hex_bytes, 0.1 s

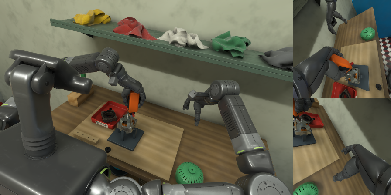R 249 456 572, 0 100 0, -23 0 97, 91, tips 15 -6 124, 23 100 126, 6 100 125, -10 41 66, -22 39 60. L -13 439 588, -1 100 4, -98 -1 -19, 37, tips 10 -23 124, 22 -76 125, 4 -73 126, -13 -71 122, -28 -72 109. Base. Camera 711, 6 56 83, 99 -11 0

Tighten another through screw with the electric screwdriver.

7FD8038028008008000C48008008008008008008008008008008008008008008007F57FE7CF7F880E7A7C5D7EE8088078027E980E800800800800800800800800800800800800
